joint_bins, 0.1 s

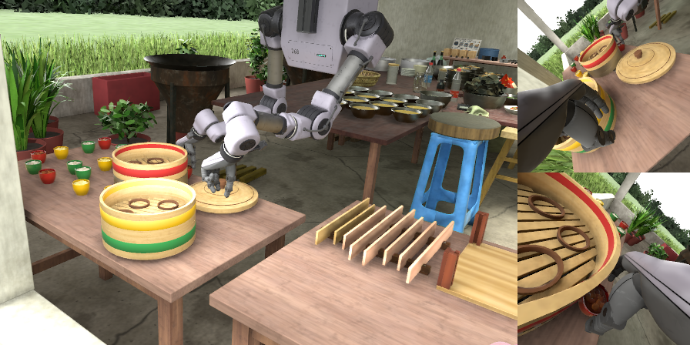R joints -16 7 98 -31 -79 87, 318 -411 65, 0 0 -100, 18 -98 0, 81, tips 15 -1 124, 25 94 125, 5 95 125, -11 40 66, -27 37 59. L joints 34 -5 72 34 -102 -78, 557 129 188, -2 0 -100, -1 100 0, 32, tips 15 -23 124, 23 -71 125, 5 -70 125, -11 -40 66, -27 -38 59. Torso joints 528. Base. Camera 1337 1105 711, -64 -68 -35, -74 67 5

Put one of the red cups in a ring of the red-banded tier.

129 128 121 127 133 131 188 128 131 128 127 126 128 128 125 128 128 128 128 128 128 128 128 128 128 128 128 128 86 128 128 128 128 128 128 128 128 128 128 128 128 128 128 128 128 128 128 128
